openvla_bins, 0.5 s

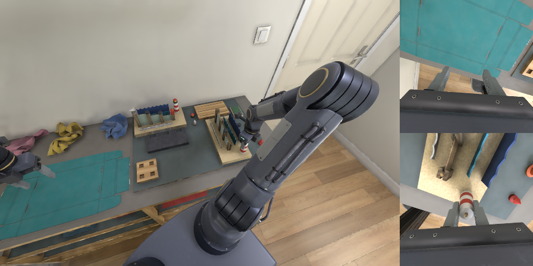R 231 60 774, 0 62 78, 73 -54 43, 27. L -580 170 544, 0 63 78, 86 -39 31, 67. Base. Head -36 51. Camera 747, 0 -63 -78

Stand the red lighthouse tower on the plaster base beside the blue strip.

130 126 130 128 128 128 49 128 128 128 128 128 128 156 128 128 128 128 128
